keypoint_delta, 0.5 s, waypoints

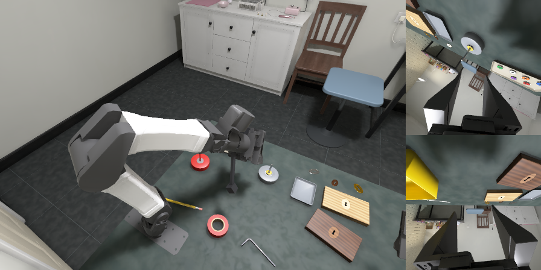R 494 538 158, 32 75 57, -93 13 34, 75. L 165 547 437, 67 62 41, -71 36 61, 49. Camera 648, 0 70 71, 100 0 0

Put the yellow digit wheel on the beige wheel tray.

L536515487522469513489520485
